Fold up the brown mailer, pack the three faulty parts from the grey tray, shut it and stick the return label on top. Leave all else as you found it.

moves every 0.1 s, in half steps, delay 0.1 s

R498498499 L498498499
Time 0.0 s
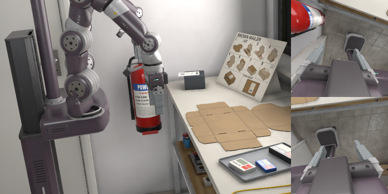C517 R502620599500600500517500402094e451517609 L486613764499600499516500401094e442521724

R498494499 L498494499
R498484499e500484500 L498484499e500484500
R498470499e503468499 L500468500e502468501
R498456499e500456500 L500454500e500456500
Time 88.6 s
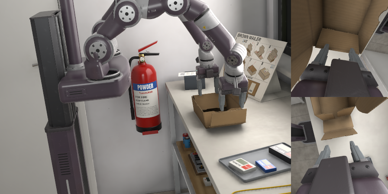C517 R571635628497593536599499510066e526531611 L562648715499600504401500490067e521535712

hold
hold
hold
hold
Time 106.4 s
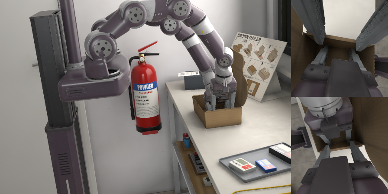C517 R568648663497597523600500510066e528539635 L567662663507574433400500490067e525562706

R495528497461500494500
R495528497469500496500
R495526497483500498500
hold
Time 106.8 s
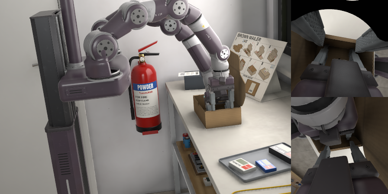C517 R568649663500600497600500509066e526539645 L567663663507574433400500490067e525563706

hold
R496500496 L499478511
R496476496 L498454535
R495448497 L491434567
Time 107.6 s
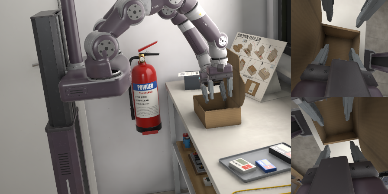C517 R567634662501600497600499509066e522529644 L565644683507573432401501490067e522546717

R483442467500510500503 L474430590511472514500
R477446457500522500500 L462434586516456521500
R472452453502530501500 L453440582521446526500
R471454450502536501500 L447444581523440527500
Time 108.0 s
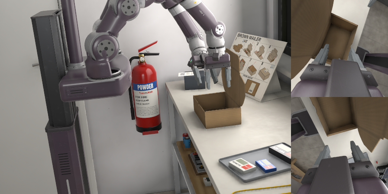C517 R564623656501600497600499498069e517518639 L559630701514580441406492466067e513529726

R472456448502536501500 L443446579523440527500
R472458448500536500500 L440446580524440528500
R471460450500536500500 L439448579524440528503
R471460450500536500500 L439448579523440527500
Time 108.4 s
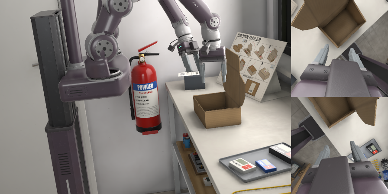C517 R558613645501600499596499473069e510509632 L548619718519591463432485429068e499511727

R472458448502536501500 L436446580523440527500
R472458448502536501500 L436444580523438529500
R472458448502536501500 L436444580523438529500
R471458450500536500500 L434444579524440528500
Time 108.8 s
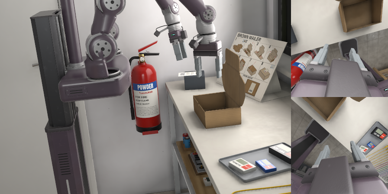C517 R552605635501600500586499448069e503501626 L535607734513598485472489405070e488499726

R474462454500534500500 L437448574523444527500
R482476469500522500500 L458466549515462519500
R493490488 L482486522
hold
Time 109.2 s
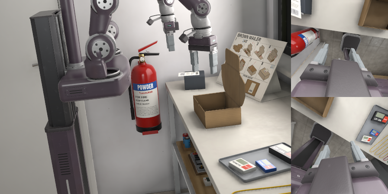C517 R548599627501600501574500433069e495496621 L525599747501600499505499400070e480493725

hold
B500500501
B501499509
B502496524
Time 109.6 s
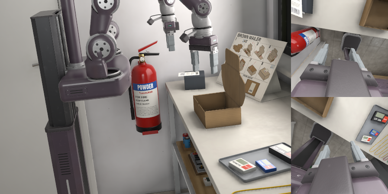C517 R549599627501600500574500433069e495496621 L525599747500600500505500400070e480493725

B503493540
B505491554
B506490564
B507489570
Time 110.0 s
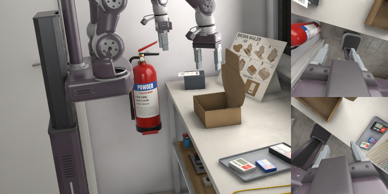C517 R554599638501600500582500443069e501496624 L515599754500600500518500402070e475493726

B506488570
B506489565
L497498496 B505491556
B504494542
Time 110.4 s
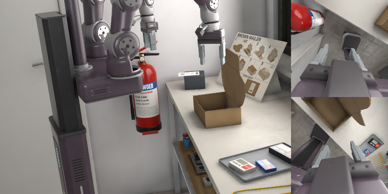C517 R560599656500600500592500460069e511496633 L499599763500600500537500407070e465493727

B502496526
hold
hold
hold
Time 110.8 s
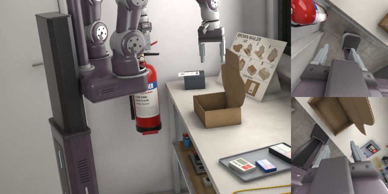C517 R561599663500600500594500466069e514496637 L494599765500600500543500409070e460493727

hold
hold
R523510453500490500500
R548520408500480500500
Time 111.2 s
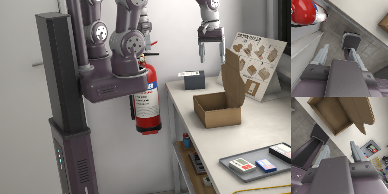C517 R561599662501600500594500467069e514496637 L494599765500600500542500409070e460493727

R559524384500476500500
R560526383498476499500
R559524384499476497500
R558524383499476497500
